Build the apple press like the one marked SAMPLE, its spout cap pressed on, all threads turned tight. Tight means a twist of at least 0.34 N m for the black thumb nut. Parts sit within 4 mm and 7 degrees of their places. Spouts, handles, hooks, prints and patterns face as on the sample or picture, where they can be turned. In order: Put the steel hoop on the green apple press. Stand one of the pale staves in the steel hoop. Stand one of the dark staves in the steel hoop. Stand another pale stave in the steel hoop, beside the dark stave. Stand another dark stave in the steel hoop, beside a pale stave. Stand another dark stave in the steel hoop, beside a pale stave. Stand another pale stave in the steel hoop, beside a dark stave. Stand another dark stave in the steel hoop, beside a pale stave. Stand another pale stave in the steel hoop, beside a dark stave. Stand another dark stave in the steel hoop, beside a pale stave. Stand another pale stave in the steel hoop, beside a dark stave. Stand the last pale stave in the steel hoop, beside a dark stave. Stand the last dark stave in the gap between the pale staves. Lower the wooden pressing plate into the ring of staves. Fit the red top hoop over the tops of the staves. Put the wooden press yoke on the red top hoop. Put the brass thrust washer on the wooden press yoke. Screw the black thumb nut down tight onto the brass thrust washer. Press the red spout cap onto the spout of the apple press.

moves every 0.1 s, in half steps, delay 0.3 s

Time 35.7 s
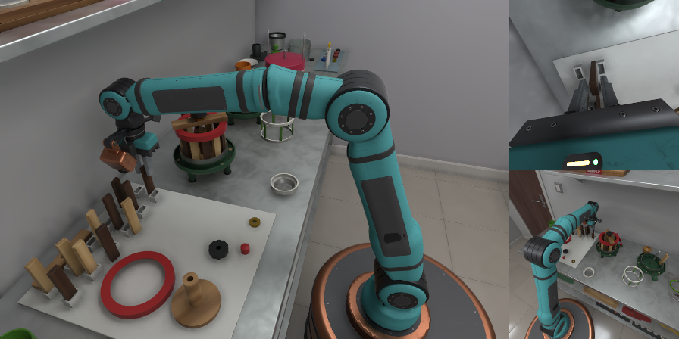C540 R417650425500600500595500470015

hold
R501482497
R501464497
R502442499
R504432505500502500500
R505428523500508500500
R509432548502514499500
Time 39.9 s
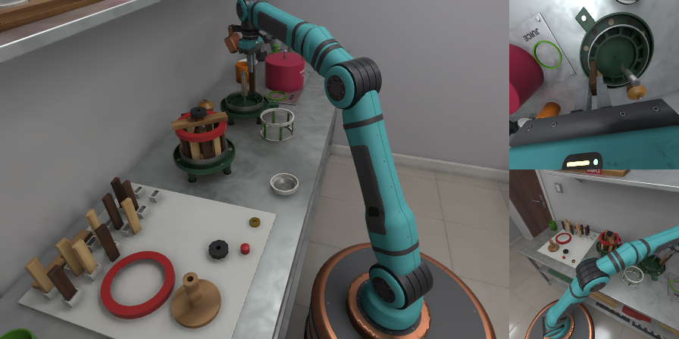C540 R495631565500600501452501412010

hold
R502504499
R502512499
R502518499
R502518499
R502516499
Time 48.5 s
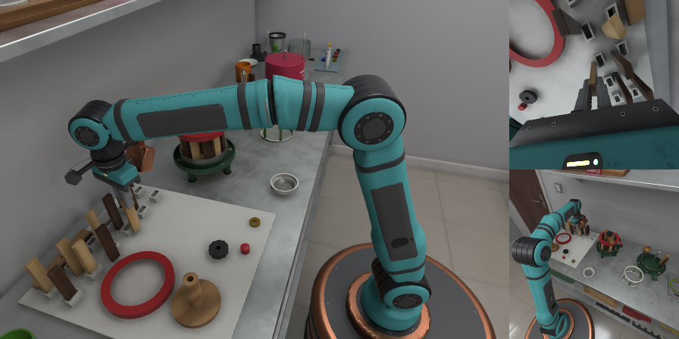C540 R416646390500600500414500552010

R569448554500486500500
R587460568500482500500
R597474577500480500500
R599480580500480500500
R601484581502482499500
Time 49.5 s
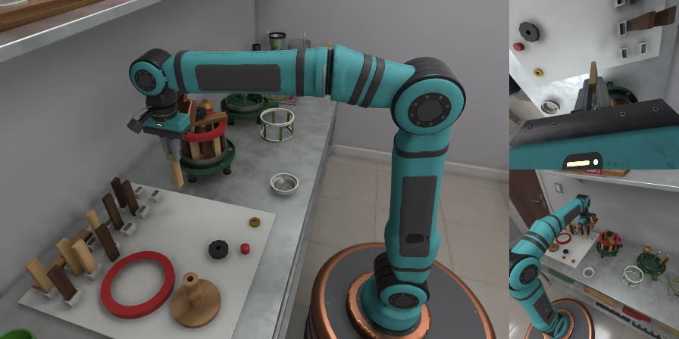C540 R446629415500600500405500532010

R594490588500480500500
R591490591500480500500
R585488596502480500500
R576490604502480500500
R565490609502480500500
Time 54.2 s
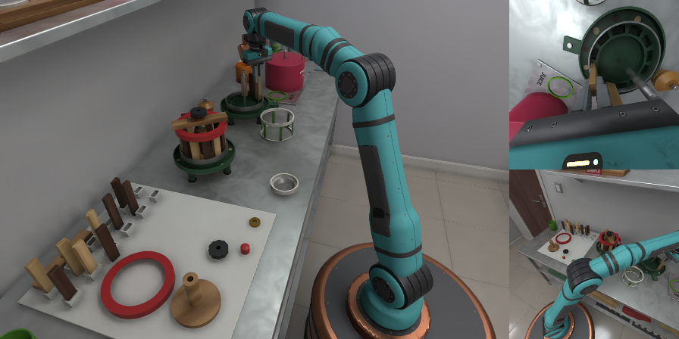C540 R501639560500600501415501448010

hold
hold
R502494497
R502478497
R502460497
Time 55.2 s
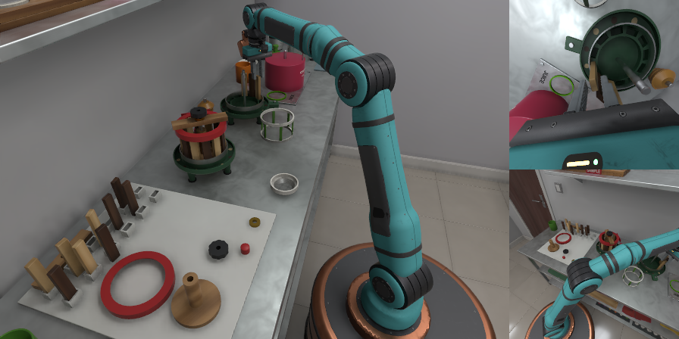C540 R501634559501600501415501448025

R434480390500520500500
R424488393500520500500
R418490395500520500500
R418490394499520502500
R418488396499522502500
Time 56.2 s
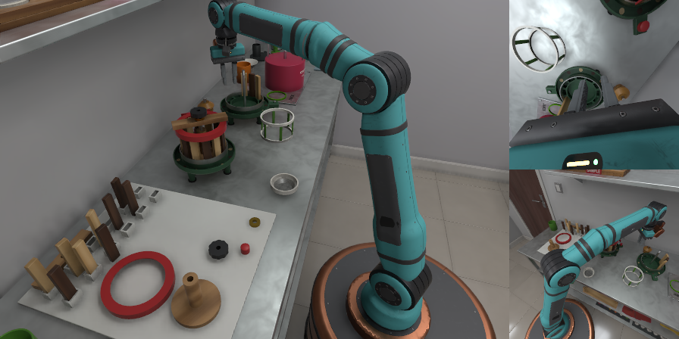C540 R474623516500600501403501474025

R420492396498520502500
R419492394498520500500
R422494394498522502500
R425494391500522502500
R430496388500520502500
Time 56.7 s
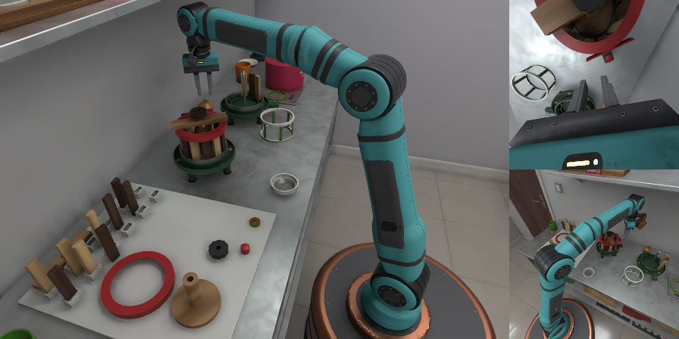C540 R454622493500600501401500490025

R433498384500520500500
R438502382498520500500
R442506380498522500500
R446510379498522502500
R449514378500520502500
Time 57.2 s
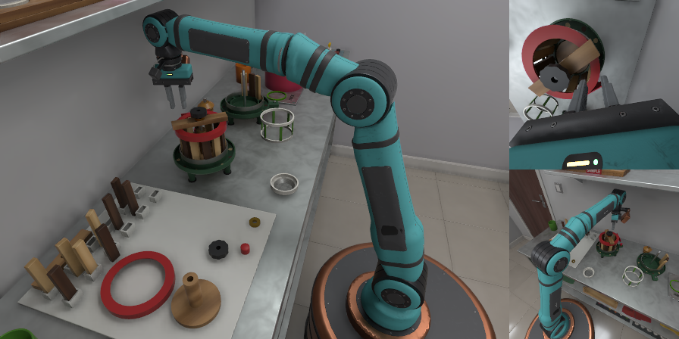C540 R437621468500600501400500507025

R451516379500520502500
R450518378500520500500
R450520378498520500500
R452524378498520501500
R455530382498520501500
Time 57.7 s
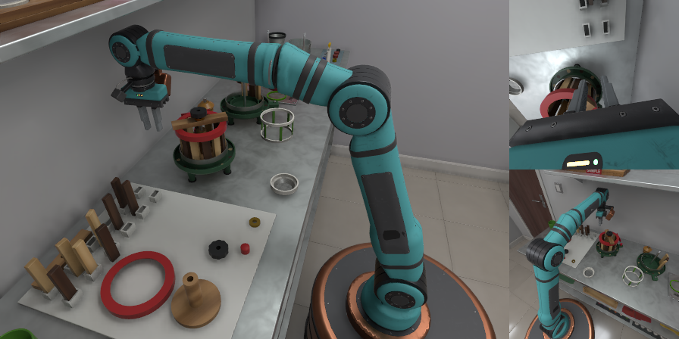C540 R424624441500600501403500523025

R462542397498518501500
R470552417498514501500
R482550447
R492540473500504500500
R499522492
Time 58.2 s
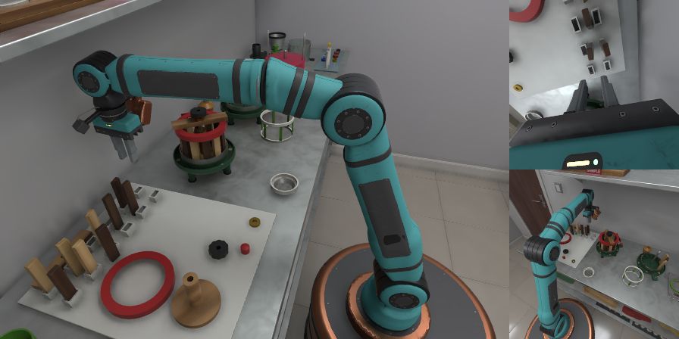C540 R412631414500600500408500538025

hold
hold
hold
R502508499
R501520497501498502500
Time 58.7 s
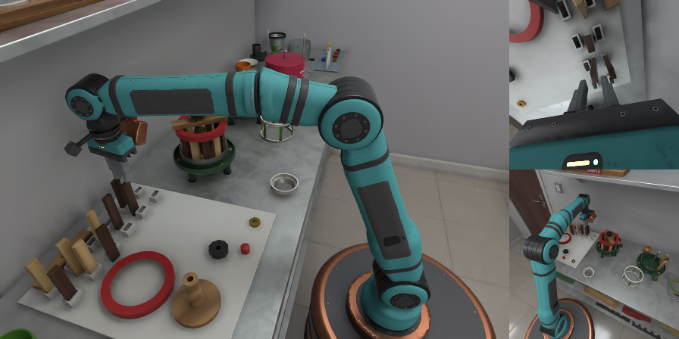C540 R410640407501600500409500542025

R501536497
R503542497
R504538498
R502528499
hold
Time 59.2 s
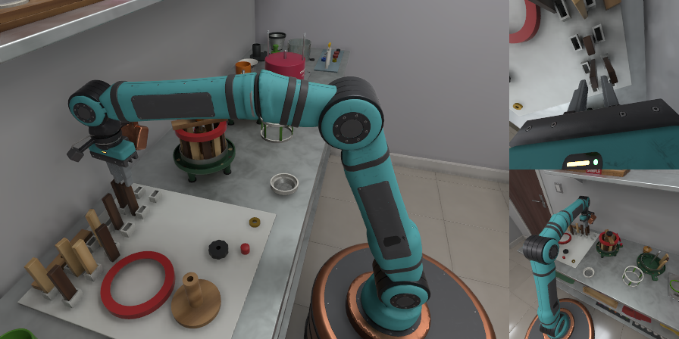C540 R409644407500600501409500541025

R502504499
hold
R504496498500500500475
hold
R502496499
hold
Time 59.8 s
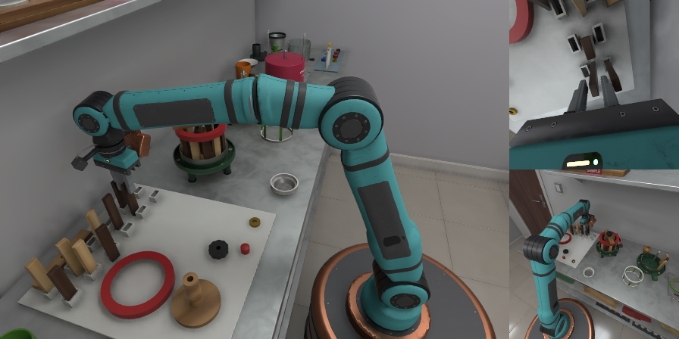C540 R409650407500600501409500541025

hold
hold
R504478498
R504458498
R505436502
R508426512
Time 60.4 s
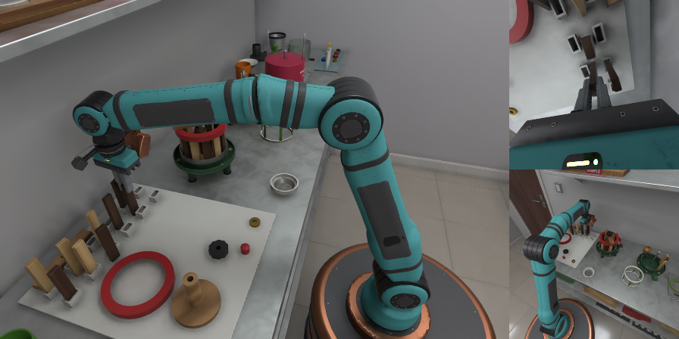C540 R409650407500600500409500541010

R514426540500504500500
R521434572500508500500
R525452603498510501500
R526466619500512500500
R526478628500512500500
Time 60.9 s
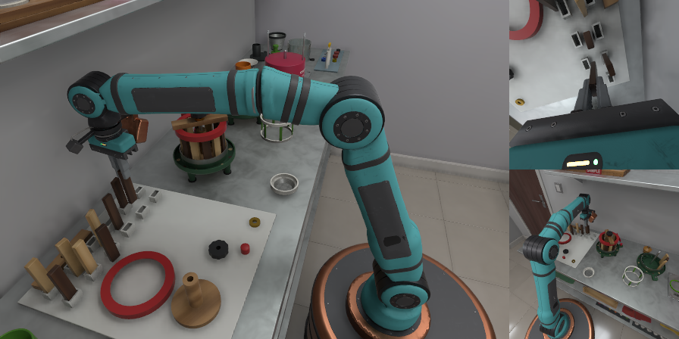C540 R410637410500600501409500542010

R524484629502512499500
R525486630502512499500
R525488628502514499500
R528486630500514500500
R531486629501514502500
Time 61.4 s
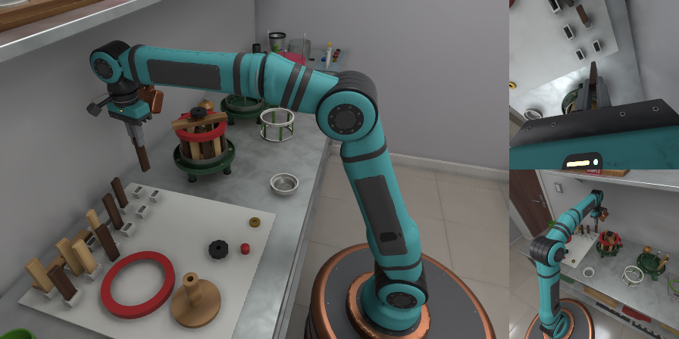C540 R416630436500600499413500550010

R533486629501512502500
R536488626502512499500
R543488624502514499500
R550490623502514499500
R558490620501514502500
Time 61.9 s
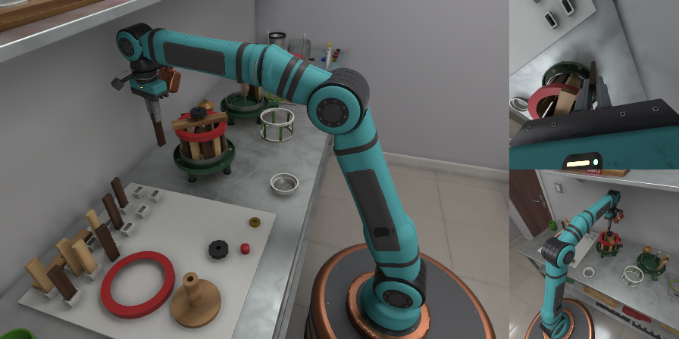C540 R422627466500600499419500558010

R563490617501514502500
R569490614500514500500
R573492612501514499500
R576492610501512499500
R575492608501512499500
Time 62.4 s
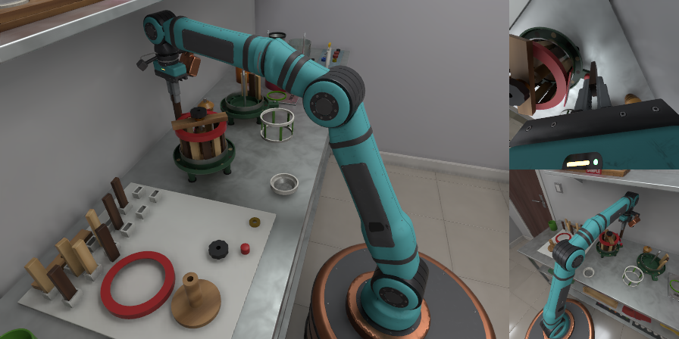C540 R433626494499600500426500567010

R576492608500514500500
R577494608500514500500
R581492608501514501500
R580494606503514500500
R580496607501514498500
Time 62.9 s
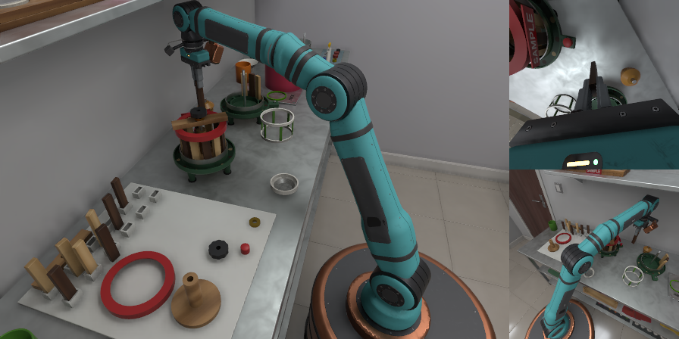C540 R449625520500600499433500574010

R578498607501512498500
R577504608500512500500
R571512603500512500500
R558522589500510500500
R539530572501508498500
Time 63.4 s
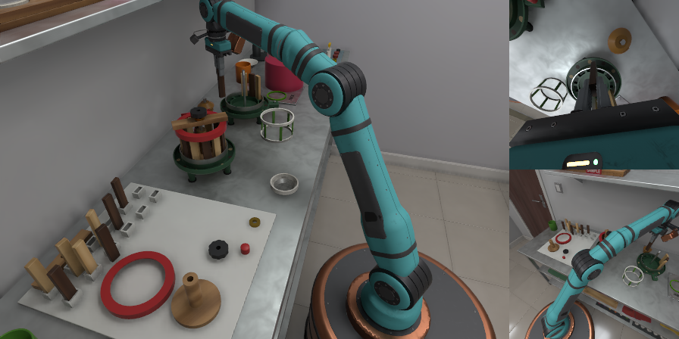C540 R467624545500600500442500581010

R521532545
R510530525
R505518508
hold
hold
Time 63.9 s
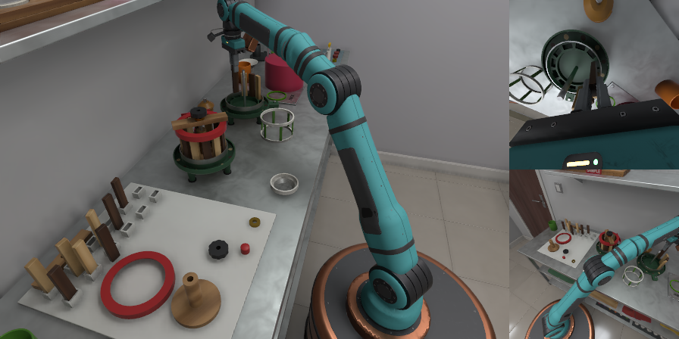C540 R478630564500600500448501585010

hold
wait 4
R502504497
R502512497
R504516498
R503516499
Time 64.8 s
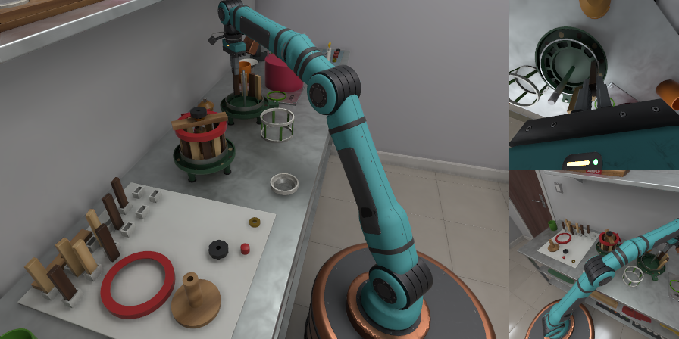C540 R478633565500600500448500585010

R503516499
R504518498
R504516498
R504510498
hold
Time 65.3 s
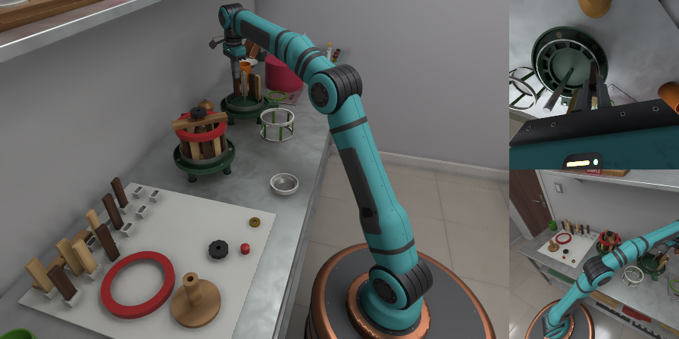C540 R478637565500600500448500585010

hold
R501498498
hold
hold
R504498498500500500515
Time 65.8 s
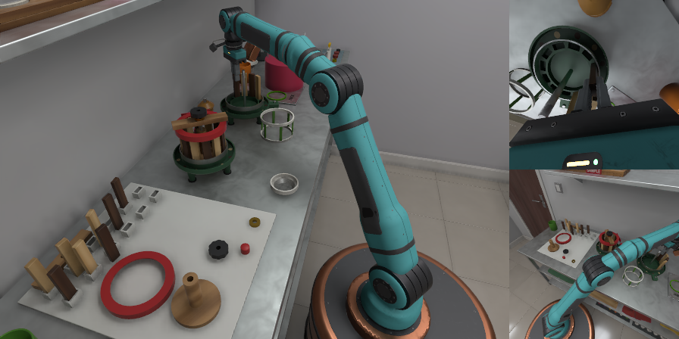C540 R478639565500600500448500585010

hold
hold
hold
hold
R501496498
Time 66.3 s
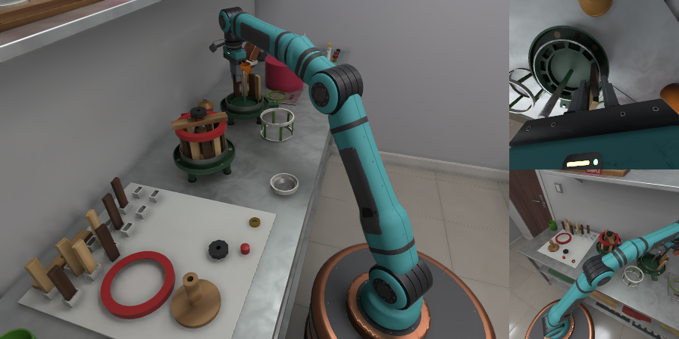C540 R478639565500600500448500585025

hold
hold
R503480499
R502460497
R495440490
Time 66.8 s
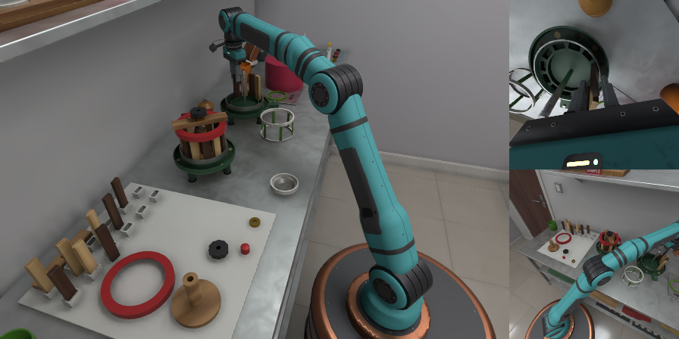C540 R478639565501600500448500585025

R485432474499496502500
R468440445499492502500
R455454418500488500500
R446470396502486501500
R442482389500484500500
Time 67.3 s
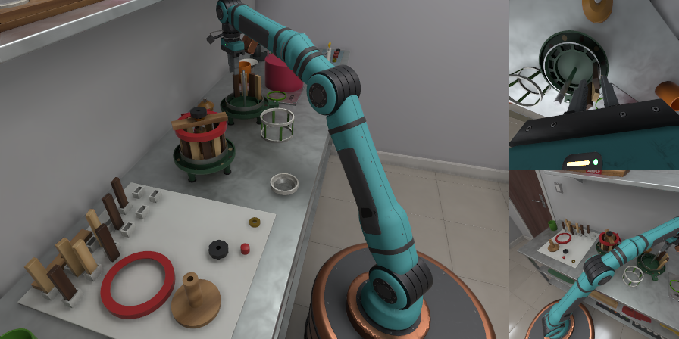C540 R476630563500600500447500584025

R443488386500484500500
R443492385500484500500
R443492384499484502500
R445492384499484502500
R444494385499484502500
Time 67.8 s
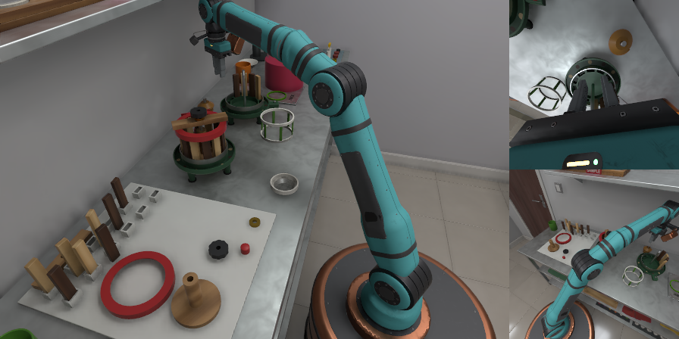C540 R463625539501600500437500578025

R443494385500484500500
R443494384500484500500
R443492385500484500500
R445494385499484501500
R445494386499484501500
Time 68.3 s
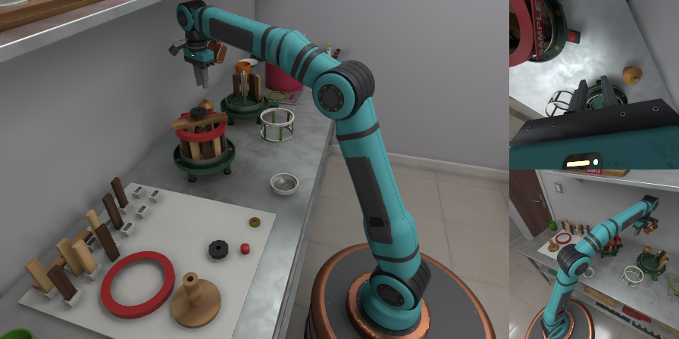C540 R450624513500600500428500569025

R445496385498484501500
R443494384500484500500
R443498385500484500500
R444500385498484501500
R447500383498484501500
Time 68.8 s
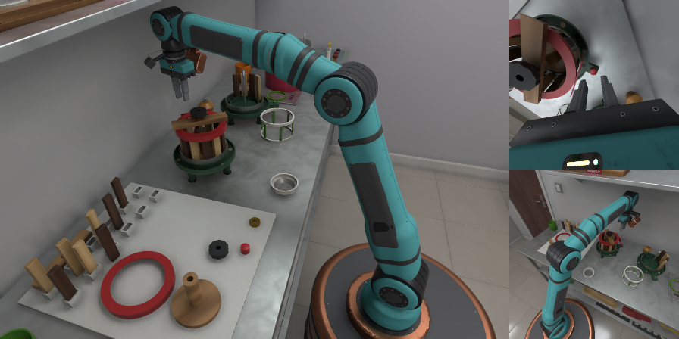C540 R436623487500600500420500559025

R449500383499484503500
R449504381501482502500
R449506384500484500500
R450510382498484501500
R452512383498484501500
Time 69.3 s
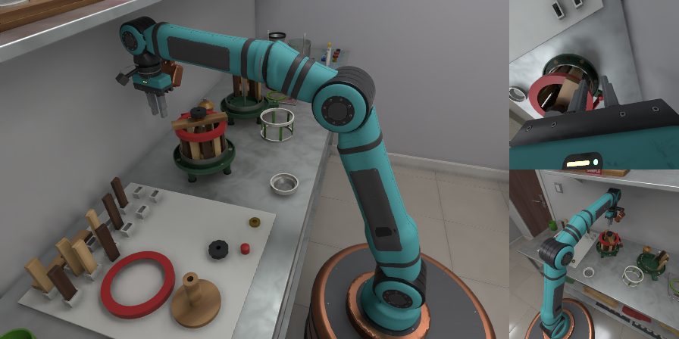C540 R423624461500600500413500549025

R452512381498484501500
R455514382500484500500
R452520383500484500500
R455526387498484501500
R461536401498486501500
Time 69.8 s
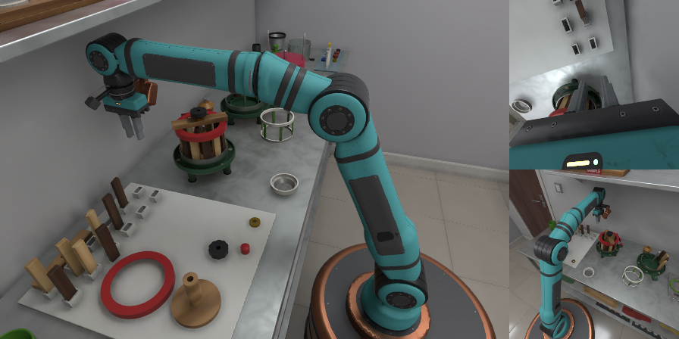C540 R412627434500600500407500537025

R470546421498490501500
R483546449501494502500
R493538475
R500520492
hold
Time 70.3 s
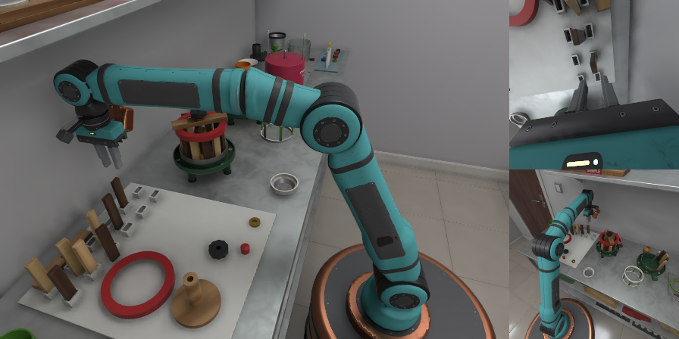C540 R402635412500600500404500527025

hold
hold
R501508498
R501520498
R501534498
R501542498
